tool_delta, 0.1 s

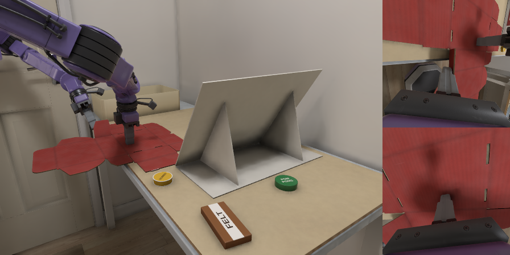R -231 327 853, -7 99 13, 50 14 -86, 0. L -396 300 958, 46 80 -38, 29 -54 -79, 0. Base. Camera 1112, -1 31 95, 100 2 0

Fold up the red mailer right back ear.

R500501503500500500500 L504540512500500500500 B500500500
